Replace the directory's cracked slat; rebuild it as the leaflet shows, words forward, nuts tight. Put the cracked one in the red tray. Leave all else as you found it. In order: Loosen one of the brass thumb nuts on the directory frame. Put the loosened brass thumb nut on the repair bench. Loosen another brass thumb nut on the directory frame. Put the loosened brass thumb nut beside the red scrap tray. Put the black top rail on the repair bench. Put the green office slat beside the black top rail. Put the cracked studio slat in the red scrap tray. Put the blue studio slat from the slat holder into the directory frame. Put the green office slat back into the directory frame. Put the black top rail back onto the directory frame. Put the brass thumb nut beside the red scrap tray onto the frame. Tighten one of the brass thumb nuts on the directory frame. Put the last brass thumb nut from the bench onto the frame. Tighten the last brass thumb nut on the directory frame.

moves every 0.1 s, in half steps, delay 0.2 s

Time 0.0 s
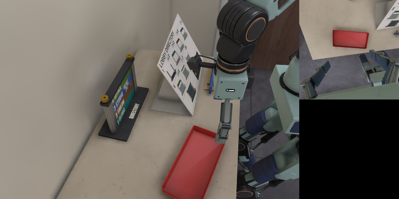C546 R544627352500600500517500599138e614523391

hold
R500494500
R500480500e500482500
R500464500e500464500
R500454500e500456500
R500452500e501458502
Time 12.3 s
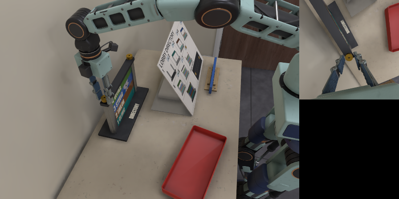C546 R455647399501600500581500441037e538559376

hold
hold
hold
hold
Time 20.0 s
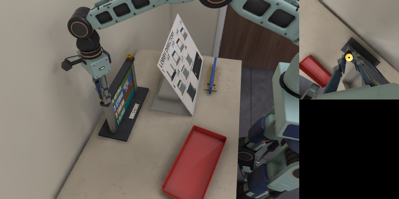C546 R455646399500600500430500571025e540554392

R500500500500434500512
R500500500500466500500
R500500500
hold
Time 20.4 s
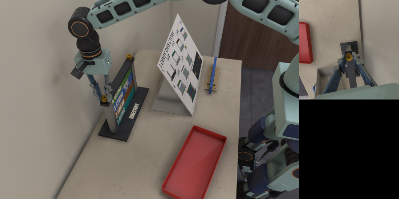C546 R455646399500600500401500511026e540554396

R500500500500504500500
R500500500500524500500
R499500498500550500500
R499500498500580500500
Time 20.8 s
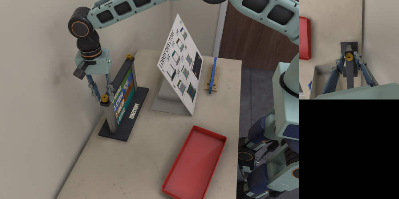C546 R455646399500600500400500507037e540554396

R500500500500602500500e499498473
R500500500500612500500
R500500500500614500500
R500500500500614500500
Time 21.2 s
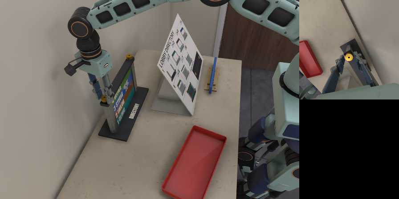C546 R455647399500600500420500560037e540554392

R500500500500616500500
R500500500500614500500
R500500500500614500500
R500500500500614500500
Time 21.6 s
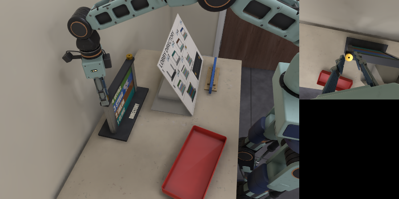C546 R455646399500600500495500600037e539554387

R500500500500614500500
R500502500500614500500
R500502500500616500500
R500500500500614500500
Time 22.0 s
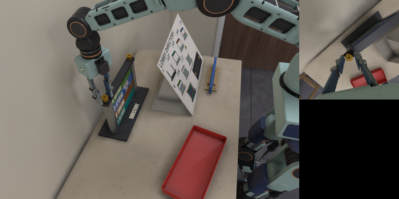C546 R455646399500600500573500569037e539555383

R500498500500614500500
R500500500500614500500
R500502500500610500500
R500500500500590500500
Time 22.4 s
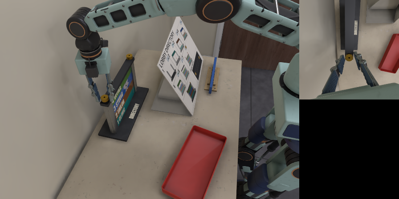C546 R455646399500600500599500488037e538557379

R500498500500564500479
R500500500500534500500
hold
hold
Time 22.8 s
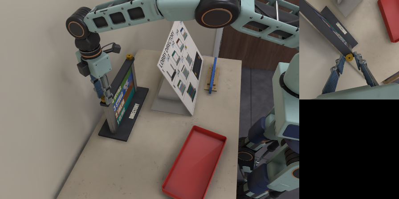C546 R455646399500600500569500428037e538558376

hold
hold
hold
hold
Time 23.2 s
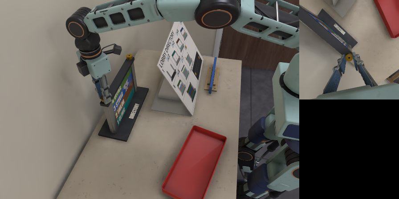C546 R455646399500600500566500425025e538558376

R500500500500476500500
R500500500500448500500
R500500500500418500500e501496506
R500500500500398500500
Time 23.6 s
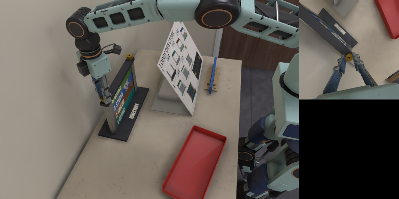C546 R455646399500600500571500429025e538558376

R500500500500388500500
R500500500500386500500
R500500500500384500500
R500500500500386500500
